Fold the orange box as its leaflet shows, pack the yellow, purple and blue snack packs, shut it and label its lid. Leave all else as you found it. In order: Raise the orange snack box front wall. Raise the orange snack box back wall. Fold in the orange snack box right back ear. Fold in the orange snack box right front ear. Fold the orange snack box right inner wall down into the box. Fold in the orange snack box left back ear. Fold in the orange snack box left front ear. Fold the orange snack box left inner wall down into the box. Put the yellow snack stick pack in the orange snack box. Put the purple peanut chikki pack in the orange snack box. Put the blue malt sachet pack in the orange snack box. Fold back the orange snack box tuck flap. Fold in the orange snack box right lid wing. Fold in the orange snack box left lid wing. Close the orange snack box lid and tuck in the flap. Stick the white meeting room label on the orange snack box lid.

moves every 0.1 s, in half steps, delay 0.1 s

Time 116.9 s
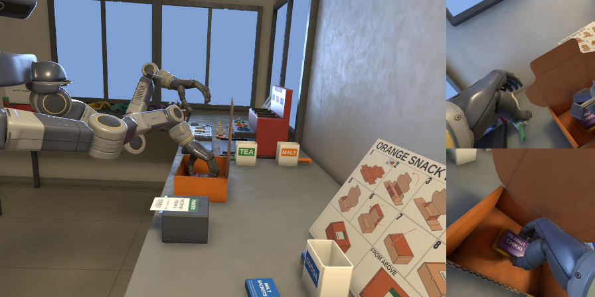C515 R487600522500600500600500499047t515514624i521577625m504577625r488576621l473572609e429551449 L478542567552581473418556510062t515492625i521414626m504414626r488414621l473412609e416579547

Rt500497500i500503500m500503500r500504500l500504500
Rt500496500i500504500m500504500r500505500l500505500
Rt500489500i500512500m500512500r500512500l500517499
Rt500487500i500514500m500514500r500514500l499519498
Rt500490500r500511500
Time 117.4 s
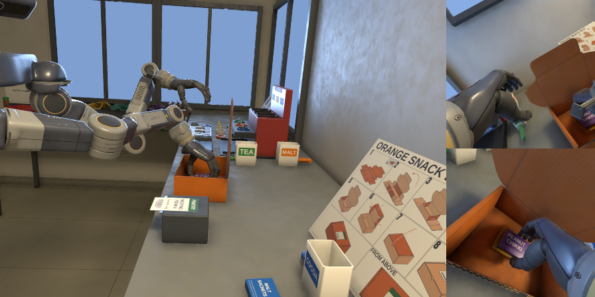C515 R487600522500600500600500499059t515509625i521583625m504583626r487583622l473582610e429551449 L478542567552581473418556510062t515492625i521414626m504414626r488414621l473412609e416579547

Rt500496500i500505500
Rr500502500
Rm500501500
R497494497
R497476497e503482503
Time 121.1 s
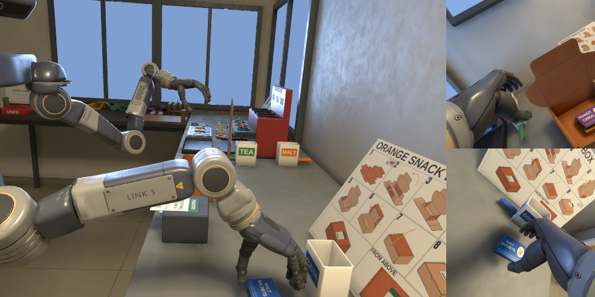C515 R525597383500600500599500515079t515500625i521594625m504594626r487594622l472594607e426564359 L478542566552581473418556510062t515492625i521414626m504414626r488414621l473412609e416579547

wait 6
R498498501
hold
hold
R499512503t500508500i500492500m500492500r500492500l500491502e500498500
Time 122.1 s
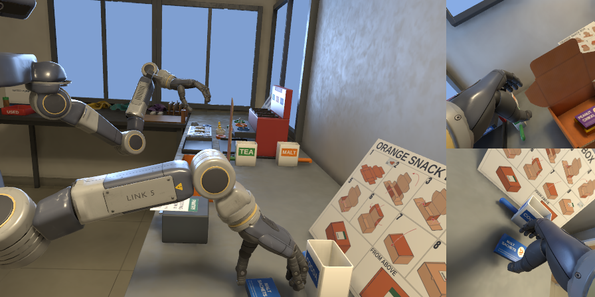C515 R525597383500600500599500514079t515500625i521594625m504594626r487594622l472594607e426564359 L478542566552581473418556510062t515492625i521414626m504414626r488414621l473412609e416579547

R497528503t500511500i500488500m500488500r500488500l500488502
R496534501t500511500i500489500m500488500r500488500l500487501
R497532503t500510500i500488500m500488500r500488500
R497524503500502500500t500510500i500488500m500488500r500488500l500493499
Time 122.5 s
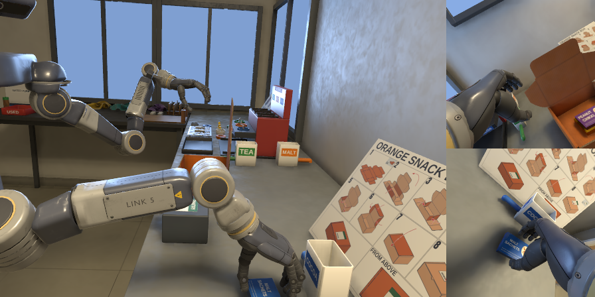C515 R525602384500600500599500514059t515510625i521583625m504583626r487583622l473581610e425566359 L478542566552581473418556510062t515492625i521414626m504414626r488414621l473412609e416579547

R496514501t500498500i500495500m500498500r500495500l500497500
R496510501t500503499i500500499r500499500
Rt500509499i500499499m500501499r500499500
Rt501514499i500497500m500498499
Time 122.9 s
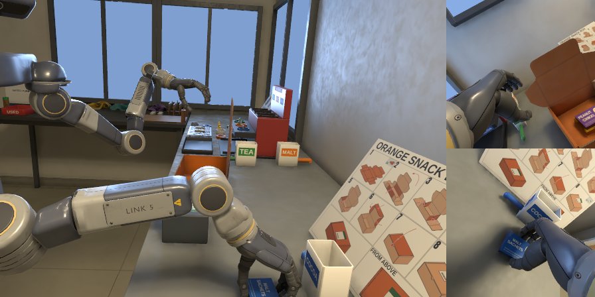C515 R525605384500600500599500514053t515510625i521577626m504578626r487576622l473576610e425567359 L478542566552581473418556510062t515492625i521414626m504414626r488414621l473412609e416579547

Rr500499500
Rt501514499i500494500m500495500l500498500
R497496499t500513499i500493499m500495499
R499468498
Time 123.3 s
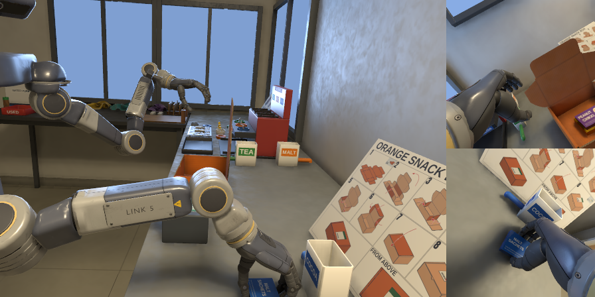C515 R525605384500600500599500514050t515513624i521578626m504578626r487577622l473575610e425567359 L478542566552581473418556510062t515492625i521414626m504414626r488414621l473412609e416579547

R499436498
R498416501t500512499
R497410503e515452495
R492414509
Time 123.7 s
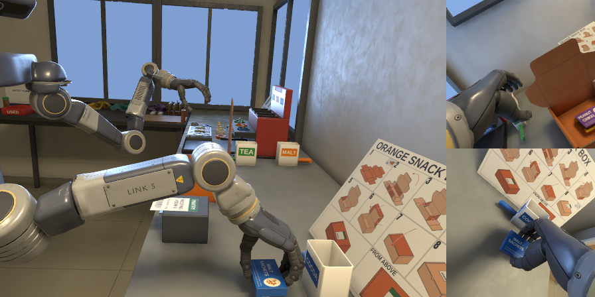C515 R525589384500600500599500514050t515512624i521577625m503577625r487577622l473574610e427560358 L478542566552581473418556510062t515492625i521414626m504414626r488414621l473412609e416579547

R489424518
R481442538
R470458558500502500500
R458474579
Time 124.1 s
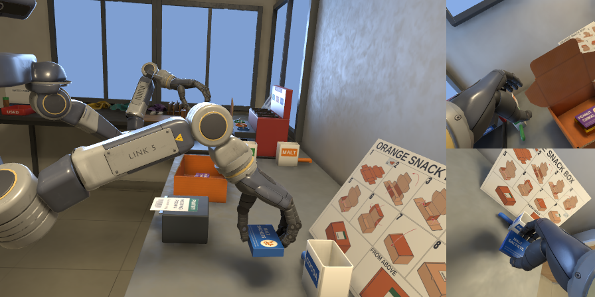C515 R521576392500600500599500513050t515512624i521577625m503577625r487577622l473574610e429554358 L478542566552581473418556510062t515492625i521414626m504414626r488414621l473412609e416579547

R451488595500502500500e508502512
R445498606500502500500e514498519
R445500610500504500500
R443502612
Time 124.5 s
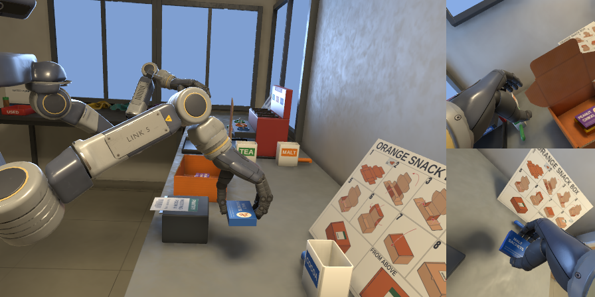C515 R510575415501600500599499511050t515512624i521577625m503577625r487577622l473574610e431555362 L478542566552581473418556510062t515492625i521414626m504414626r488414621l473412609e416579547

R443502612501502502500
R443500611501504502500e531490551
R445500610
R445500610500502500500
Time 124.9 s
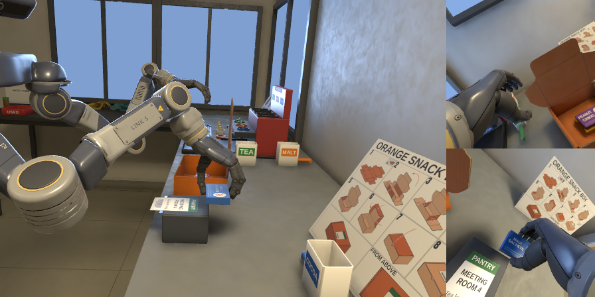C515 R500575437500600500600500508050t515512624i521577625m503577625r487577622l473574610e436555369 L478542566552581473418556510062t515492625i521414626m504414626r488414621l473412609e416579547

R447502609500504500500
R453502609e527488586
R462502611500502500500e524480587
R470502610500504500500
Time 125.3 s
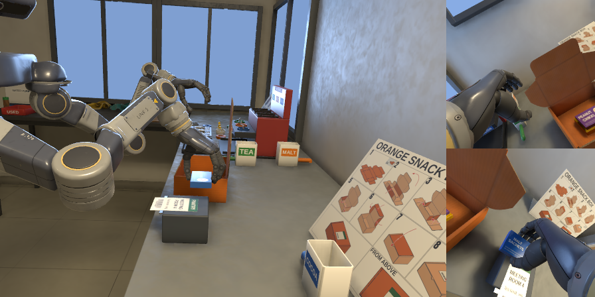C515 R489576461500600500600500506050t515512624i521577625m503577625r487577622l473574610e442553386 L478542566552581473418556510062t515492625i521414626m504414626r488414621l473412609e416579547

R476502610
R485502612502502499500
R494504613502504499500e494480605
R500504613502504499500e485472612
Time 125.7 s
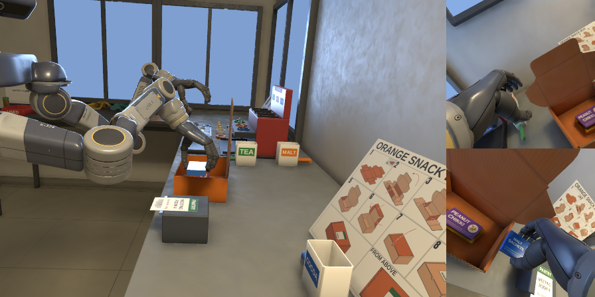C515 R485577486500600500600500504050t515512624i521577625m503577625r487577622l473574610e445550408 L478542567552581473418556510062t515492625i521414626m504414626r488414621l473412609e416579547

R504504610500504500500
R504508606502504499500
R504516597501504497500
R504532578t499513498m501496499r501498499
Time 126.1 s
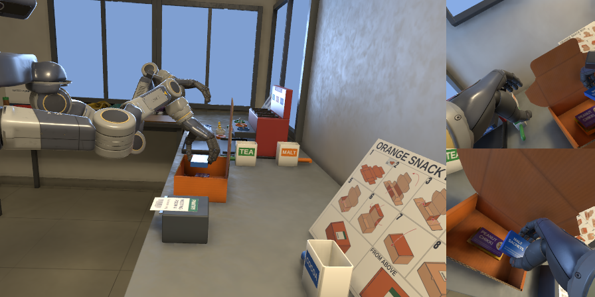C515 R486579511499600500600501500050t515512624i521577625m503577625r487577622l473574610e439544433 L478542567552581473418556510062t515492625i521414626m504414626r488414621l473412609e416579547

R504546558
R501558531
R500562513502502499500
R501550502
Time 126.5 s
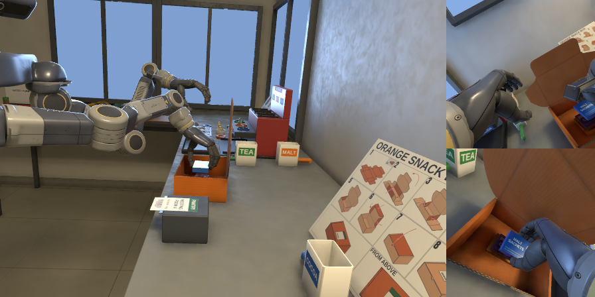C515 R487590522500600500600500500050t515512624i521577625m504577625r488577621l473574610e430545449 L478542567552581473418556510062t515492625i521414626m504414626r488414621l473412609e416579547

R499532498
R499514496
Rt500512499r500499500
hold
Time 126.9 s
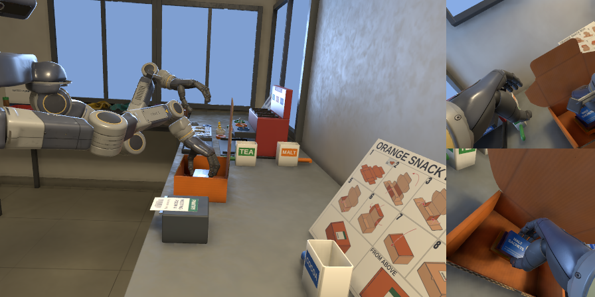C515 R487596523500600500600500499050t515512624i521577625m504577625r488577621l473574610e429549450 L478542567552581473418556510062t515492625i521414626m504414626r488414621l473412609e417579547

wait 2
R497498497
R496498495
Rt501513499
hold
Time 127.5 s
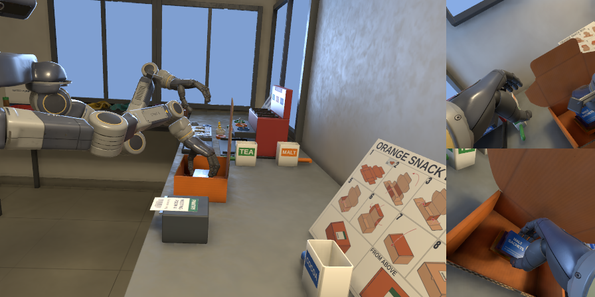C515 R487596522500600500600500499050t515512624i521577625m504577625r488577622l473574610e429549449 L478542567552581473418556510062t515492625i521414626m504414626r488414621l473412609e416579547

hold
Rt500506500i500497500m500498500r500499500 Lt500493500i500506500m500509500r500509500l500509500
Rt499500500i500499500m500499500r500501500 Lt500489500i500509500m500512500r500512500l500513500
Rt500499500i500502500m500502500r500502500l500502500 Lt500489500i500510500m500512500r500512500l499511500
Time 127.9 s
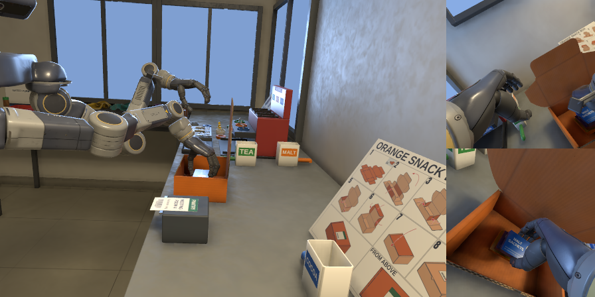C515 R487596522500600500600500499051t515512624i521578626m504578626r488577622l473574610e429549449 L478542567552581473418556510055t515488625i520417626m504419626r488418621l473418609e416579547

Rt500498500i500503500m500503500r500503500l500503500 Lt500490500i501512500m500506500r500510500
Rt500497500i500504500m500504500r500504500l500505500 Lt500496500i501507500m500506500r500505500l500505500
Rt500493500i500508500m500508500r500509500l500511500 Lt500497500i500506500r500504500
Rt500489500i500513500m500513500r500514500l500516498 Li500503499m500501499
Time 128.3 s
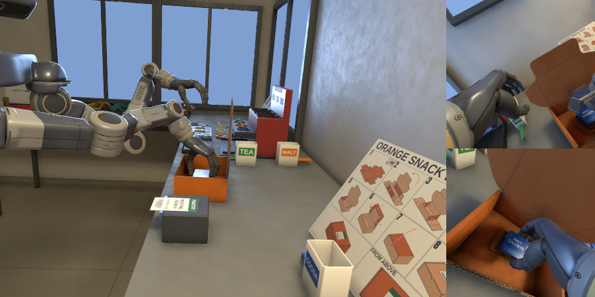C515 R487596522500600500600500499058t515509624i521581626m504581626r488581622l473578610e429549449 L478542567552581473418556510033t515478625i521429626m504430626r488430621l473427609e416579547

Rt500492500 Lt500492498i500506498m500502499r500501500
Lt500497500i500501500m500501500
Rl500503499 Lt500499500
R499486496l499503499 Li500498501
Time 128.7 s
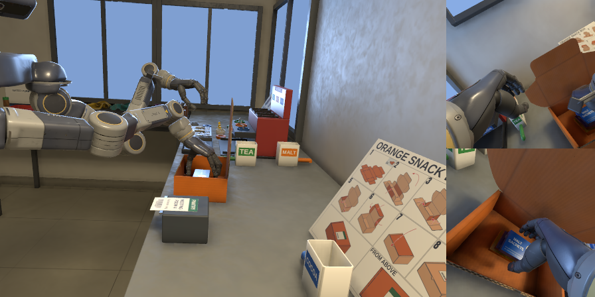C515 R487596522500600500600500499079t515500624i521593626m504593626r488594622l473593608e429549449 L478542567552581473418556510026t515473624i521433625m504432625r488431621l473429609e416579547

R499464496 Li500499500
R498442486502498499500e516474484 L502494493
R499428469506496500500e535476453 L505488484503498501500
R500428448510492499500 L517478467507496502500
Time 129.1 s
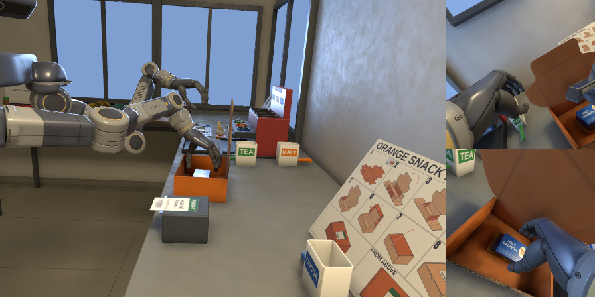C515 R487587521500600501600500500079t515499624i521593626m504593626r488594622l472596607e431546447 L479541566552581473418556510028t515475624i521432626m504432625r488431621l473429609e417579547

R498442427515490500500 L529466447511496501500
R498456408519486500500 L536456436513494502500
R496470390523482501500e538536349 L538452433513492502500
R495476378528482502500 L539452433513492502500
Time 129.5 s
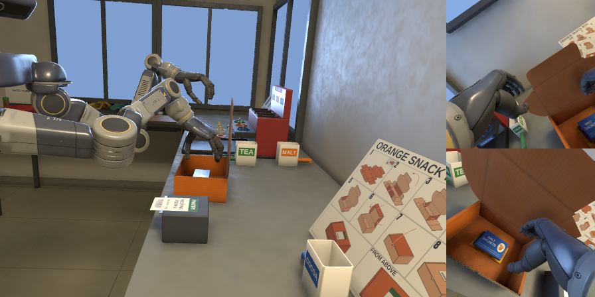C515 R487575501500599516599498510079t515499624i521593626m504593626r488594622l472596607e444549416 L487533554552584483416553511028t515475624i521432626m504432625r488431621l473429609e423574543

R493478374528480502500 L541454430513492502500
R498476375530482501500 L541458430513494502500
R508474386534490500500e463560377 L540464435511494501500
R519470402538500501500e458552400 L542474440509494501500
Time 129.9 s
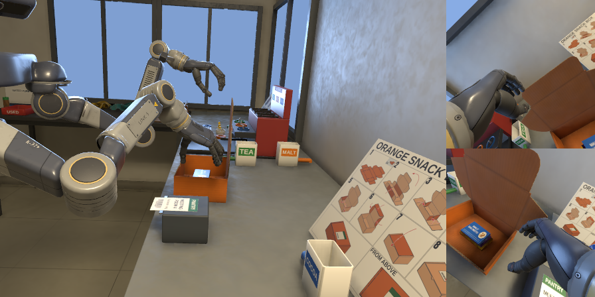C515 R487571478498594535598495521079t515499624i521593626m504593626r488594622l472596607e442559391 L495525541551586493415551512028t515475624i521432626m504432625r488431621l473429609e428568540

R529466419540512502500 L544486446509496501500
R540464435545524504500 L544496453506498500500
R550460453550534505500 L544508459
R559458467552542506500 L538512467
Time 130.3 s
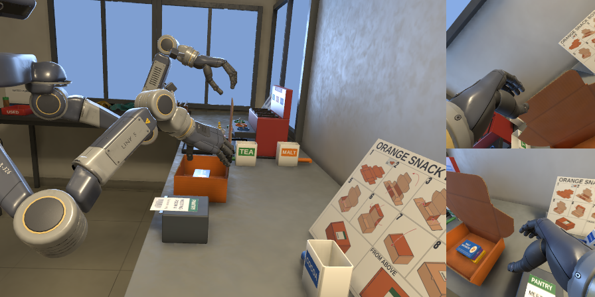C515 R495562463503577563599491506079t515499624i521593626m504593626r488594622l472596607e433571375 L505523530550587499414549512028t515475624i521432626m504432625r488431621l473429609e432563535

R562456476553546508500 L519508481
R553462481548542506500e493524519 L503502495
R529478491528524502500
hold
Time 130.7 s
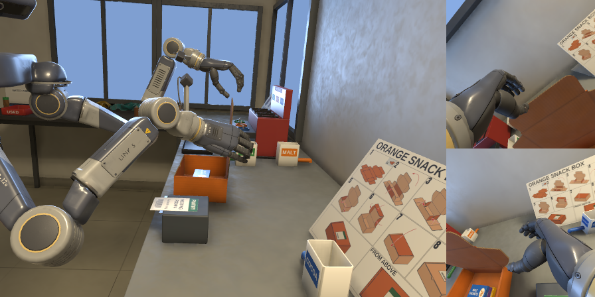C515 R508553459523550583596500473079t515499624i521593626m504593626r488594622l472596607e430578378 L509525526550587499414550512028t515475624i521432626m504432625r488431621l473429609e433564532

hold
hold
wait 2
R497500503 L496498501
hold
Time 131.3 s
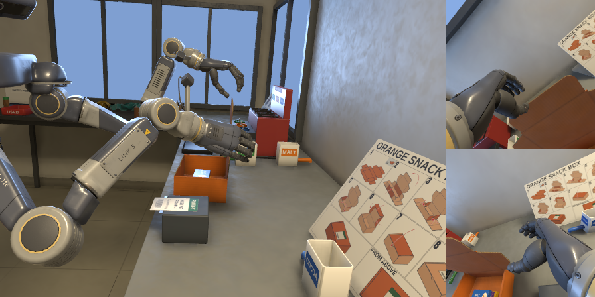C515 R508553459524550583596500473079t515499624i521593626m504593626r488594622l472596607e430578378 L509525526550587499414550512028t515475624i521432626m504432625r488431621l473429609e433564532

L498498501
hold
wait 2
R499498498 B500501500
R501498496 L499498496 B499502500
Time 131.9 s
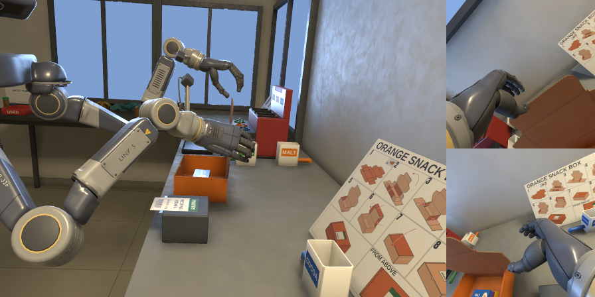C515 R508553459524550583596500473079t515499624i521593626m504593626r488594622l472596607e430579378 L509524526550587499414550512028t515475624i521432626m504432625r488431621l473429609e433564532

R500498494 L501498496 B498503499
R502498493 L502498493 B497504499
R503498491 L501498491500498500500 B497506499
R505500490 L503498491 B497507499
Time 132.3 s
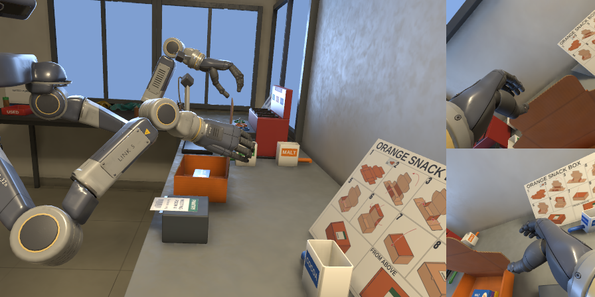C515 R508553459524550583596500473079t515499624i521593626m504593626r488594622l472596607e429578379 L509524526550587499414550512028t515475624i521432626m504432625r488431621l473429609e433564532

R507500489 L505498490 B496508499
R508500487 L506500487 B496508498
R508498485500498500500 L505498484 B495509498
R508498485 L507498483 B495510498
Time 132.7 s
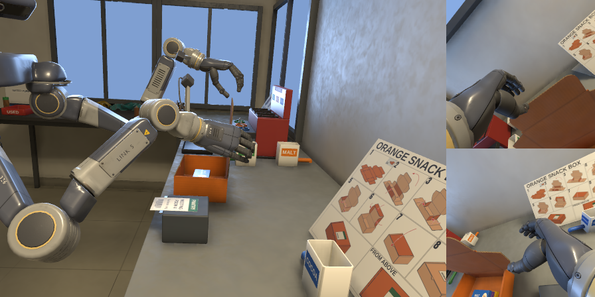C515 R508553459524550583596500472079t515499624i521593626m504593626r488594622l472596607e426578381 L509524527550587499414550512028t515475624i521432626m504432625r488431621l473429609e432564534

R510498484 L507498483 B494512498
R511496482 L507500483500498500500 B494512498
R511498482 L509500482 B493513498
R512498479500498500500 L510498480 B493513498
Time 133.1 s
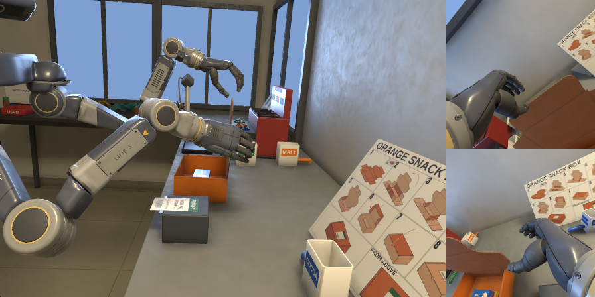C515 R508553459524550583596500473079t515499624i521593626m504593626r488594622l472596607e423578384 L509524527550587499414549512028t515475624i521432626m504432625r488431621l473429609e431563536

R514498479 L510498478 B493514497
R514498479 L510498478499498498500 B493514497
R514500479 L512500479 B493515497
R512498479 L512500479 B493515498
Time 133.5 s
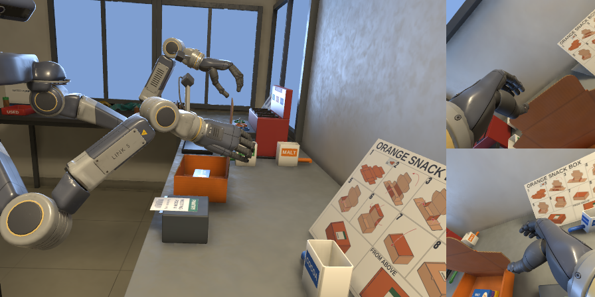C515 R508553459524550583596500473079t515499624i521593626m504593626r488594622l472596607e418577389 L509524527550587499414550512028t515475624i521432626m504432625r488431621l473429609e428562540

R512498479500498500500 L510498478 B493515498
R514500479e501488491 L510498478500498500500 B492514497
R514498477 L512498477 B492515497
R514498477 L509496476 B492515497
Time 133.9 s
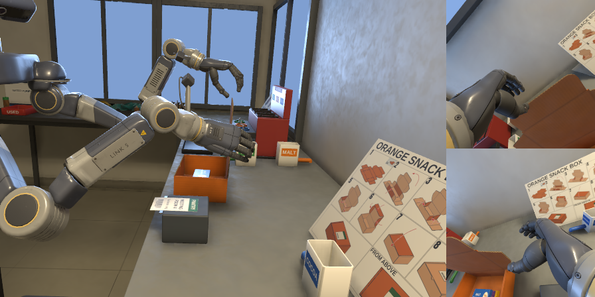C515 R508553459523550583596500473079t515499624i521593626m504593626r488594622l472596607e414575393 L509525527550587499414550511028t515475624i521432626m504432625r488431621l473429609e426561543

R514498479 L510498480 B493514498
R513500481500498500500 L511500482 B493514498
R512500479 L510500480502498499500 B493514498
R513498481 L510500480 B493513497
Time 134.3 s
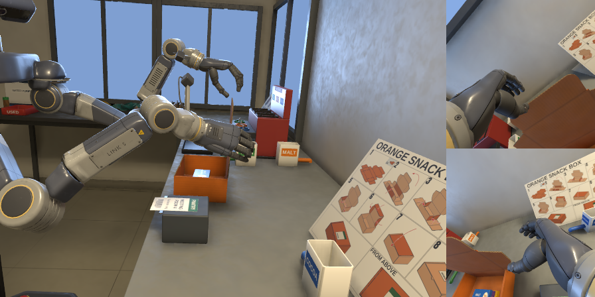C515 R508553460523550583596500473079t515499624i521593626m504593626r488594622l472596607e411574397 L509524527550587499414550512028t515475624i521432626m504432625r488431621l473429609e425560545

R511496482 L508498481 B494512497
R509498482 L507496481 B494512498
R510500484 L508498485 B494512498
R510498486500498500500 L506500487 B495511498
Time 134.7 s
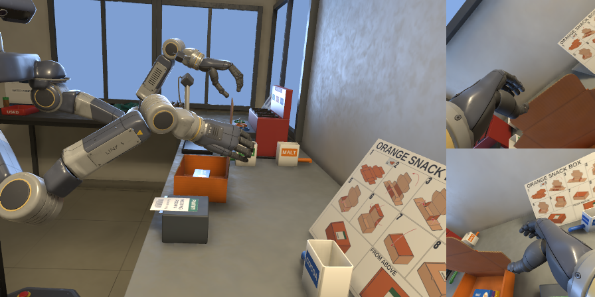C515 R508553460524550583596500472079t515499624i521593626m504593626r488594622l472596607e408572402 L509524527550587500414550512028t515475624i521432626m504432625r488431621l473429609e423558547

R506498487 L506500487498498501500 B495509498
R506500487 L506498486 B496508499
R506498487 L504498486 B496507499
R505496490 L503498491 B497506499
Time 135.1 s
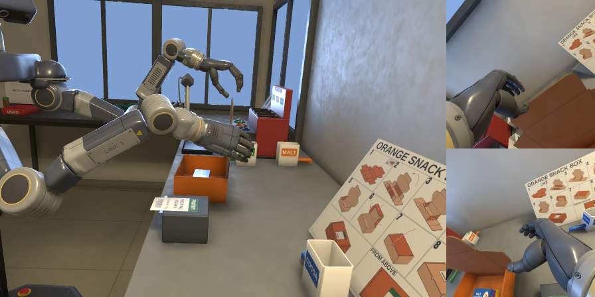C515 R508553460523550583596500473079t515499624i521593626m504593626r488594622l472596607e406571405 L509525527550587499414549512028t515475624i521432626m504432625r488431621l473429609e421557549

R503498495 L503498495 B497505499
R501500496 L501498496 B498505499
R501500496 L499500496
B499502500
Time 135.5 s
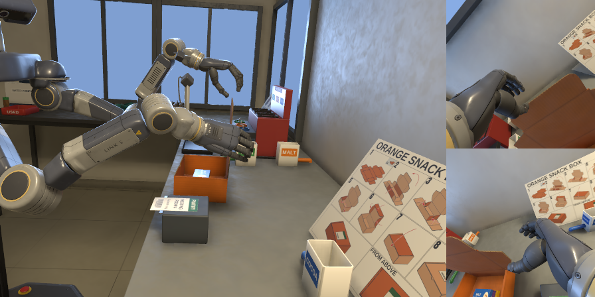C515 R508553460524550583596500473079t515499624i521593626m504593626r488594622l472596607e405571408 L509524528550587499414549512028t515475624i521432626m504432625r488431621l473429609e421557550

L499498498
hold
hold
hold
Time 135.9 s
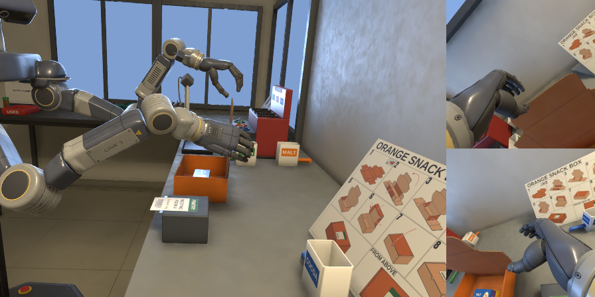C515 R508553460524550583596500473079t515499624i521593626m504593626r488594622l472596607e405570408 L508524528550587499414549512028t515475624i521432626m504432625r488431621l473429609e420556551

Rt500505500i500496500m500495500r500495500l500496502 L497516499t500495500i500506500m500505500r500504500l500505500
Rt500512500i500489500m500488500r500488500l501489502 L499532498
Rt500512500i500489500m500488500r500488500 L499538498t500495500i500506500m500505500r500504500l500505500
Rt500511500i500489500m500488500r500488500l500488501 L499536498t500496500i500506500m500505500r500504500l500505500
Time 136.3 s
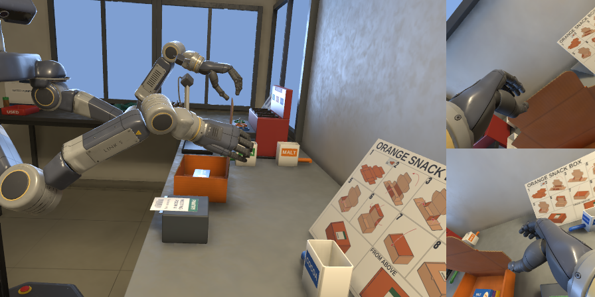C515 R508553460524550583596500472064t515507624i521586626m504585626r488586622l473587609e405570408 L509529527550587499414549512019t515471624i521437626m504436625r488435621l473433609e419561551

Rt500510500i500488500m500488500r500488500l499488500 L499528498t500496500i500506500m500505500r500504500l500505500
Rt500510500i500488500m500493500r500489500l500489500 L497518499t500496500i500506500m500505500r500505500l500505500
Rt500509500i500494500m500494500r500495500l500496500 Lt500496500i500506500m500505500r500505500l500505500
Rt500500499m500498500r500497500l500498500 Lt500495500i500506500m500505500r500505500l500505500
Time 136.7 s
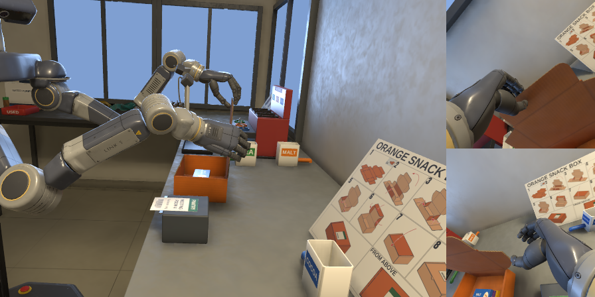C515 R508553460524550583596500473040t515518625i521573626m504573626r488573622l472575609e405570408 L509534527550587499414550512009t515467624i521443626m504441626r488439621l473438609e418564551

Rt500505499i499496499m500495499 L496500501501500496500t500495500m500506500r500505500l500505500
Rt500501500i500498500m500499500 L494504502499500492500t500499500i500503499m500503500r500505500l500506500
Rt501508499i500495499m500498499 L492510501498500482500t501492497i499507497m500501499r500508500l500507500
Rt500501500i500501500m500501500 L488518502500500473500t501486495i499511496m500501498
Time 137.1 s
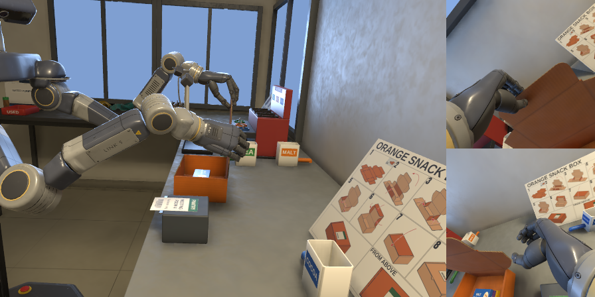C515 R507553460524550583596500473031t515523624i521569625m504569625r488570622l472573609e405570408 L508534527554584499417554512004t515465625i522445627m504447626r488446622l473445609e416569551

L486524502500500468500t502481493i499512496m500502498l501502499
L490530501500500466500r500503499l502504499
L496538501499498469500t502483494r501503498
L504546501500498473500i498512495r501504498l502504499
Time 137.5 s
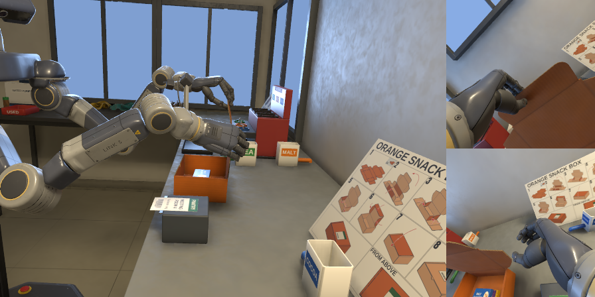C515 R507553460524550583596500473030t515525624i521569625m504570625r488570622l472573609e405570408 L506536527571570499430571512001t515463624i522446626m504448624r487450622l472446610e410580553

L509548501500500475500t501486495m500502499l501503499
L507548502498500475500
L503548501498500473500
L501546502498500473500
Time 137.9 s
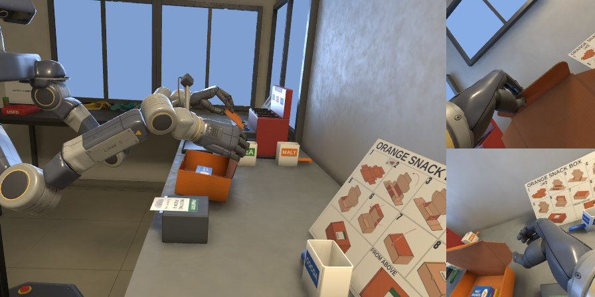C515 R507553460524550583596500473031t515524624i521570625m504570625r488570622l472573609e405570408 L507543527584554499446584511000t515460623i520447626m504447624r487450622l473449609e400592553

L501546502498500475500
L501544502498500475500
L501542502498500475500
L499538503500500479500
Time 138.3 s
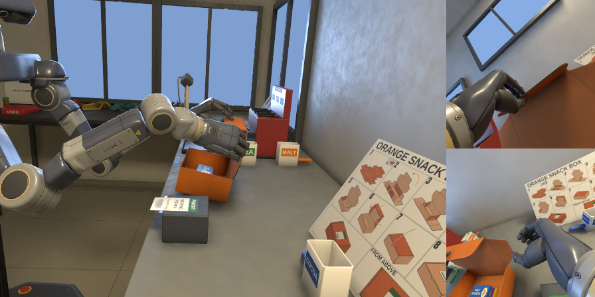C515 R507553460524550583596500472031t515524624i521570625m504570625r488570622l472573609e405570408 L508550527594533498467594510000t515461624i520447626m504448624r488451622l473450609e388602546

L500530500501500489500
hold
hold
L501514502
